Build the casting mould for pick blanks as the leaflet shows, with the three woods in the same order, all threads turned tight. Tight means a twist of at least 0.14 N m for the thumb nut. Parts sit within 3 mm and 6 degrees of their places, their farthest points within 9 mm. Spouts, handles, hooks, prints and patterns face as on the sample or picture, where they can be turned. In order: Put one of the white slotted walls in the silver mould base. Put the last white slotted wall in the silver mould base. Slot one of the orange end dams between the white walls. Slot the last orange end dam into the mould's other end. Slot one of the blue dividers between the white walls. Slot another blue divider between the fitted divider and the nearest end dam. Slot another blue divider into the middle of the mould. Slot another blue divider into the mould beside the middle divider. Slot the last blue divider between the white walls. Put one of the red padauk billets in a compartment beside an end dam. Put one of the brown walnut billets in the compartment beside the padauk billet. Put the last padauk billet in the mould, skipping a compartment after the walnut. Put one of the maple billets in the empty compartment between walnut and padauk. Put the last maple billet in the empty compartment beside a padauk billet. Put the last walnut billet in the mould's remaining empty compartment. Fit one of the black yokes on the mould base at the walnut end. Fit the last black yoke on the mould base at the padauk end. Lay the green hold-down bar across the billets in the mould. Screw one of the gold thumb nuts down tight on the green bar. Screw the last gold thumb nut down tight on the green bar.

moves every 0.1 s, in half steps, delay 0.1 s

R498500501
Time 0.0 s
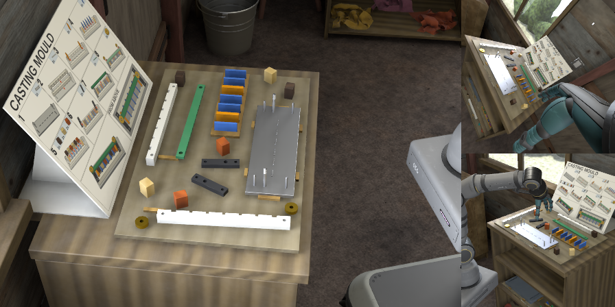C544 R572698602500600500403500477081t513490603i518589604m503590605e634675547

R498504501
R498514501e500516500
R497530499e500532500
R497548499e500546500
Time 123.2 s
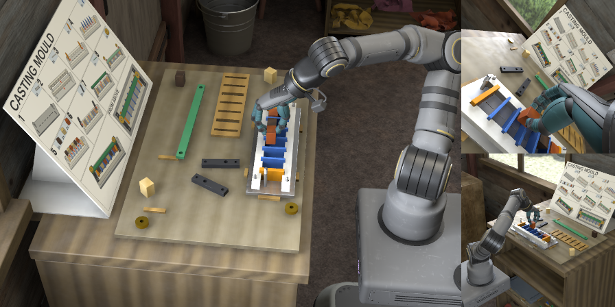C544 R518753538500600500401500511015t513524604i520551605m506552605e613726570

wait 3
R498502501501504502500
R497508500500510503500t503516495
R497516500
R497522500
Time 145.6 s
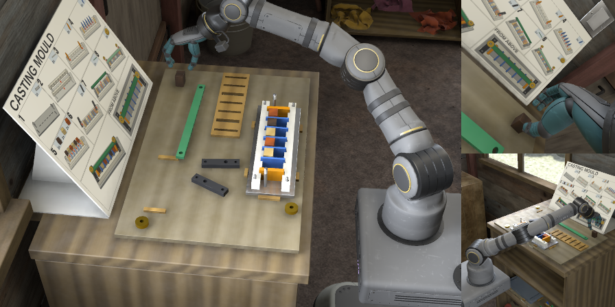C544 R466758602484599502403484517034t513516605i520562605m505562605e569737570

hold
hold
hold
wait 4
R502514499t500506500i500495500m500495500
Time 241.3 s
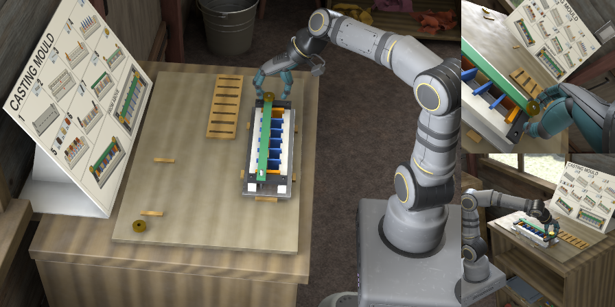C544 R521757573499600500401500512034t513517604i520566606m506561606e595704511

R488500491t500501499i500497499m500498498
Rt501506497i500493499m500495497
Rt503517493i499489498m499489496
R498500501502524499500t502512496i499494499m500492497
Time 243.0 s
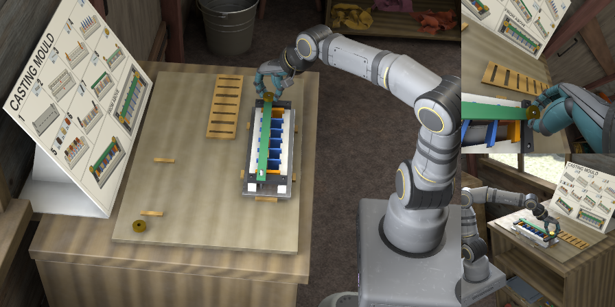C544 R519758572500600500428500570017t509526603i520556605m506555605e593705499

hold
Rt513524490m498485494
hold
hold
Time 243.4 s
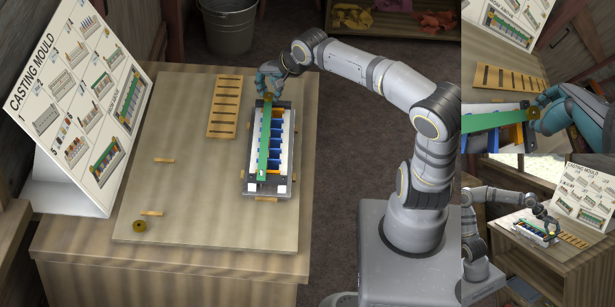C544 R519758572500600500437500578017t507526603i520556604m506555606e591706496

R499500498500518500500t514524491
R499498498500540500500
R497500500502544499500
Rt515524490
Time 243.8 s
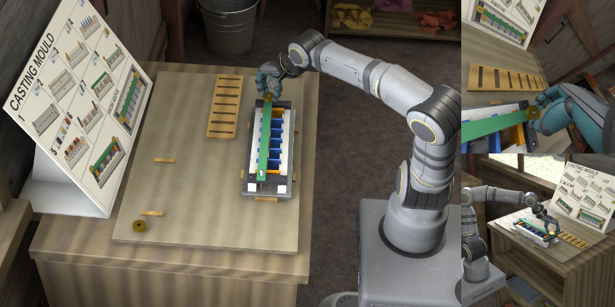C544 R519758572500600500448500585017t508526603i520556605m506555606e589707495

hold
Rt516525490i498489497
hold
Rt513523491i498489496m499490495
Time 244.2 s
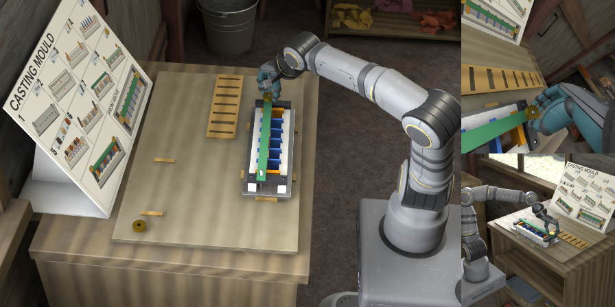C544 R519758572501600501455500589014t510527604i520557605m505550604e587708493

R496498498t502507498i499493498m500501501
Rt492494501i500496499m500510505
R500496500t492493500i500497499m501511504
Rt494493501i500498500m500508502
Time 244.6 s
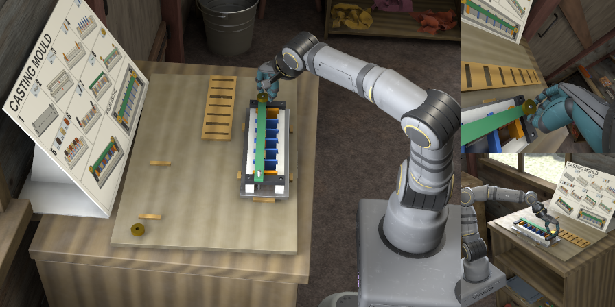C544 R518758572501600501455500589013t512529603i521561605m505549604e587708493

Rt497494500i500499499m500505500
Rt499495500i500501499m500505500
R499484498t502489500i499507499m500511500
R496462495t503490501i499510500m500511500
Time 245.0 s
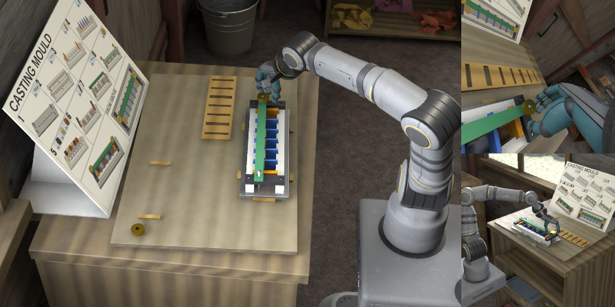C544 R518757572501600501455500589026t508522603i521563605m505557605e587708493

R479454476498496501500t503492501
R456460445497492500500i500502500
R435476419499488498500t502499500i500497500
R425490406500484500500i500495500e488508481
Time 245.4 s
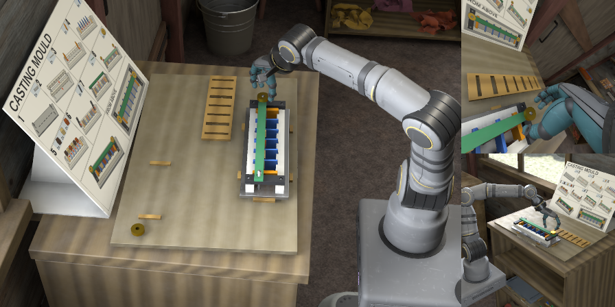C544 R514750565501600500452500588044t512512604i520571605m505567605e587708493

R421498401500484500500t501500500
R421500401500484500500
R420500400500484500500
R421500401498484501500
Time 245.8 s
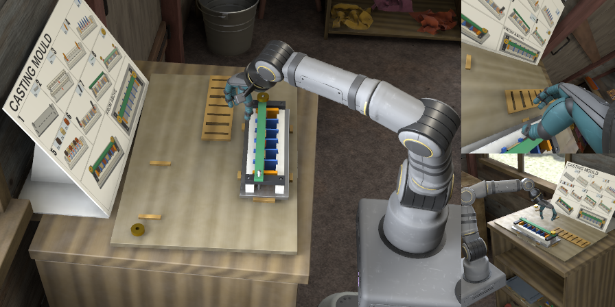C544 R500749548501600501444500583041t513512604i520566605m505567605e585710489

R422502399498484501500
R423502400498484501500
R421500401498482501500
R421500401498482501500
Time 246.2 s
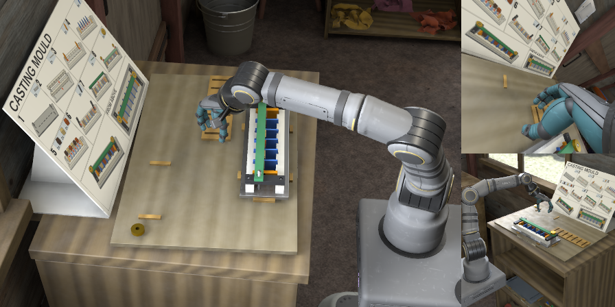C544 R486750529501600501436500577041t513512604i520566605m505567605e579712487

R421500401500484500500
R421500401500484500500
R421500401498484501500
R421500401498484501500
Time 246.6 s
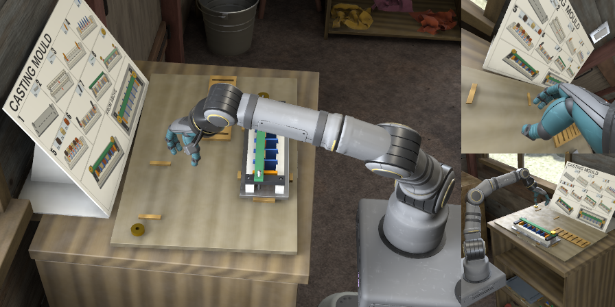C544 R472750511501600501429500570041t513512604i520566605m505567605e569718484

R421506401498484501500
R423514403498484501500
R434540415498484501500
R446568431498488501500
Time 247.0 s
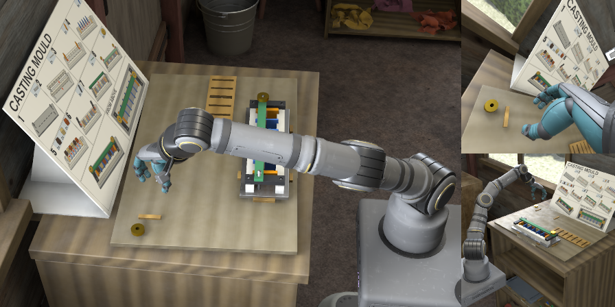C544 R458751494501600501422501563041t513512604i520566605m505567605e555728485

R464578455498492501500
R480570477
R494544492
R499520498
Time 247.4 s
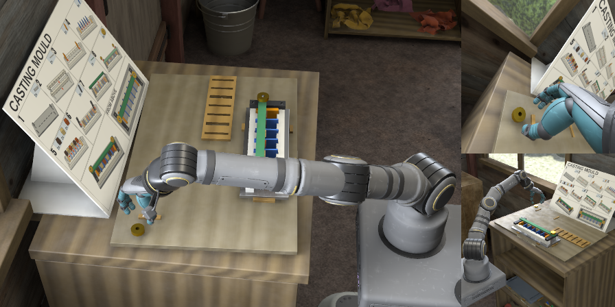C544 R452764486501600500419501559041t513512604i520566605m505567605e549737484

hold
R500500503
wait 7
R500498503
hold
hold
R495496494
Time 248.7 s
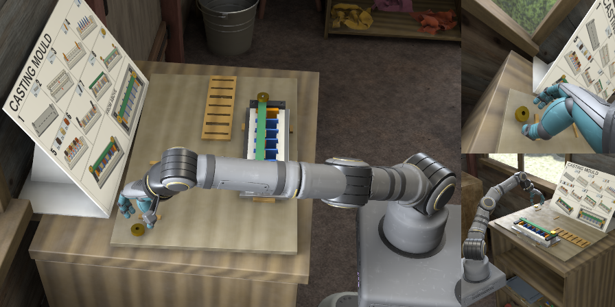C544 R452766486501600500419501559041t513512604i520566605m505567605e550737482

R492492486
R493494488
hold
hold
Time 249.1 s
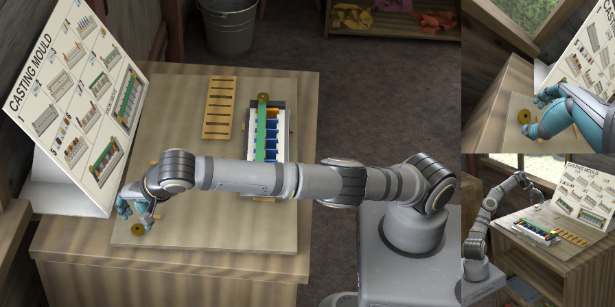C544 R451765484501600500419501559041t513512604i520566605m505567605e548739484

hold
R498514501500498500500t500502500i500498500m501498500
R498526501t500505500i500495500m501496500
R500530500m500495500
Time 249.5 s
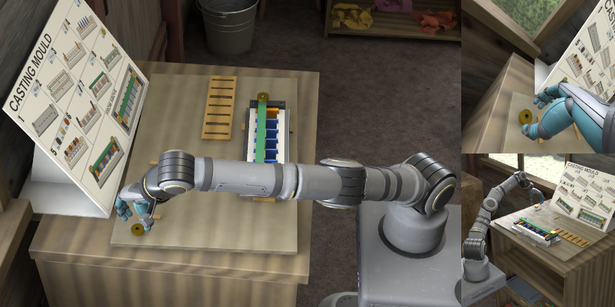C544 R451766483501600500419501559040t513513604i520565605m505566605e548739484

R501522502501500502500t500504500i500496500m500496500
Rt500504500i500496500m500495500
R500504503t500504500i500496500m500496500
Rt500504500i500496500m500496500
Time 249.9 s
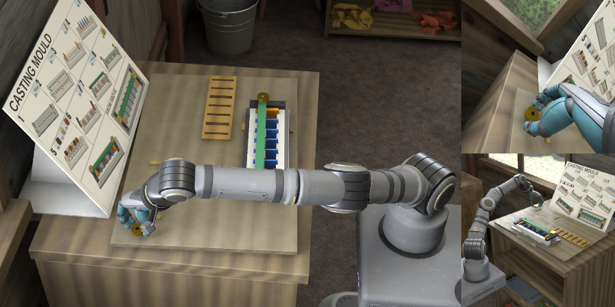C544 R451770483500600501419500559029t513518604i520560605m506560605e550739481

Rt500504500i500496500m500496500
Rt500504500i500496500m500496500
Rt500499500i500501500m500496500
Rm500495500
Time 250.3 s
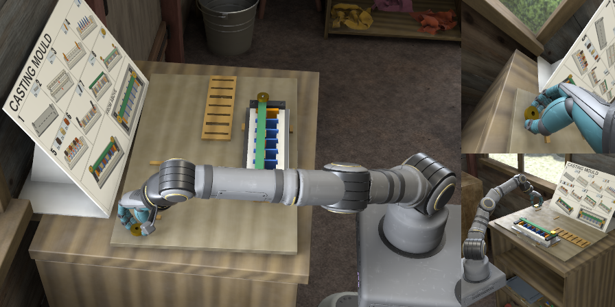C544 R451770483500600501419500559022t513521605i520557605m505555605e550739481

R500498500t500503499i500499500m500499500
R500496500t501510498i499496499m500499499
R501490502t501511498i499495499
R502470503t500507499m500498499
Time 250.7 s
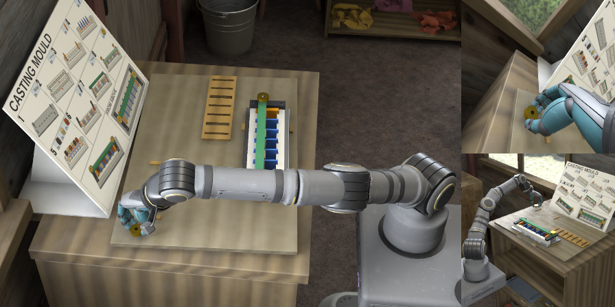C544 R451770483500600501419500559020t513523604i520557605m506554605e550739481

R506448505500498500500t500507499m500497499
R521420512500494500500t501508498i499495499m500496499
R541404522500490500500t501509498
R568412531500484500500t501510498i500494499
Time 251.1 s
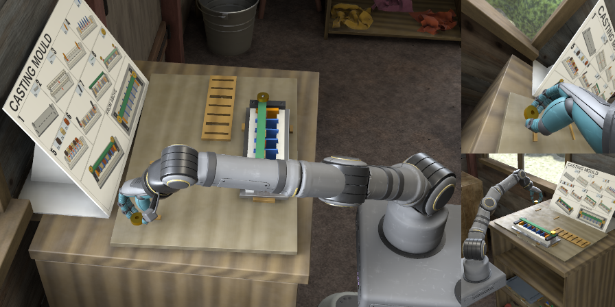C544 R453760484500600501418500557019t512523604i520557605m506554605e549737484

R590436543500478500500t501510497i500493498m499495498e613400488
R606466551499474498500t501512497i499492498
R614486555499470498500t502513496m500494497
R610500553499472498500m500495498
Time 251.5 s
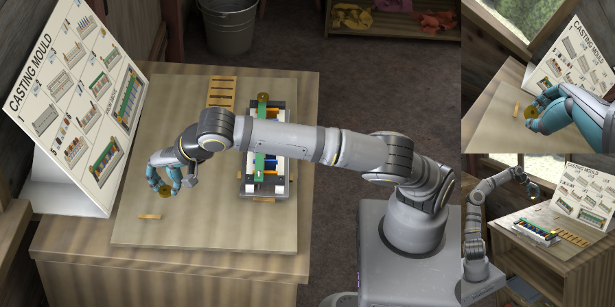C544 R468749491499600500411499545018t512524604i520556605m505553605e567721482

R600504547500474497500
R591506545500478497500e597454563
R588506544500478497500e590474537
R589506546500478497500e586492505
